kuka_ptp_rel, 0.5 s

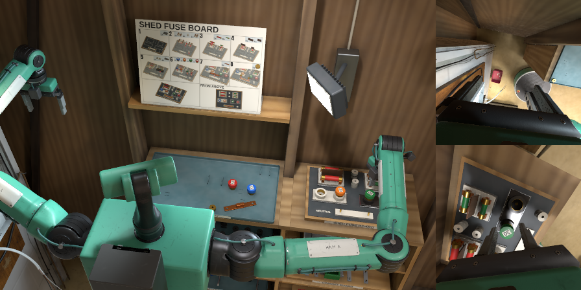R joints 89 83 -80 81 -92 99 -123, 508 -678 93, 0 0 -100, -86 -51 0, 46. L joints 151 63 -125 90 115 -111 24, 499 476 342, 0 0 -100, 0 -100 0, 110. Torso joints 501. Base. Camera -673 -312 1387, 71 12 -69, 15 -99 -2

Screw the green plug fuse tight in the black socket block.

R: PTP_REL {A1 -2.38, A2 0.32, A3 -0.84, A4 1.80, A5 0.74, A6 -3.07, A7 -1.34}
